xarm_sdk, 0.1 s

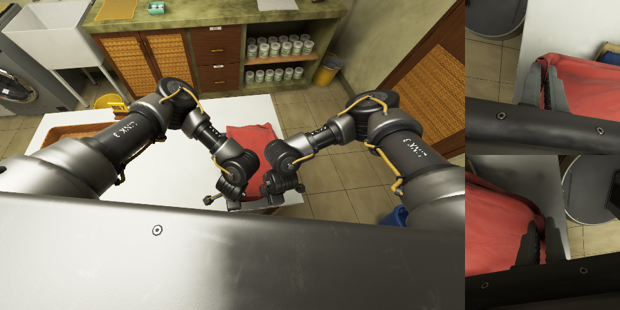R 308 -121 103, 5 1 -100, -97 -22 -6, 8. L 279 20 103, 6 0 -100, 97 22 6, 7. Base. Head 5 62. Camera 115 5 785, 47 4 -88, 9 -100 0
right.set_servo_cartesian([308.4, -120.9, 102.7, -176.8, 0.0, -77.5])
right.set_gripper_position(64)
left.set_servo_cartesian([278.7, 20.3, 102.7, 176.7, 0.6, 102.7])
left.set_gripper_position(52)
base.move(0.0, 0.0, 0.0)
head.move(4.9, 62.1)

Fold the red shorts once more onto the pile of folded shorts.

right.set_servo_cartesian([302.4, -116.6, 121.0, -176.8, -0.1, -77.4])
right.set_gripper_position(33)
left.set_servo_cartesian([273.8, 25.0, 120.0, 176.7, 0.5, 102.7])
left.set_gripper_position(46)
base.move(0.1, 0.0, 0.0)
head.move(4.8, 62.0)
